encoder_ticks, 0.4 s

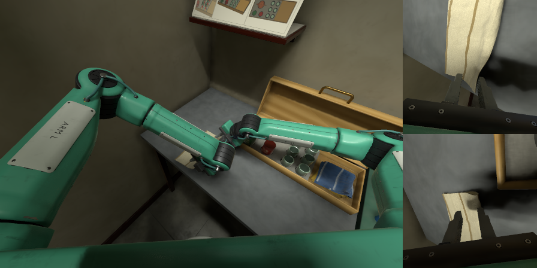R joints 66 46 -88 108 -124 48 -67, 604 -120 40, 40 41 -82, -57 -59 -57, 28. L joints 92 -1 -120 106 -111 92 -113, 475 4 41, 39 42 -82, -57 -59 -57, 28. Torso joints 632. Base. Head -3 49. Camera 131 -5 623, 66 -3 -75, -5 -100 0
2802,2568,1049,3273,641,2597,1288,28,3096,2042,678,3254,783,3098,766,28,632,0,0,2048,2016,2602

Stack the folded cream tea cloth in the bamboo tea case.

2852,2559,1056,3288,707,2685,1282,28,3125,2083,730,3303,833,3097,771,28,632,0,0,2048,2016,2602
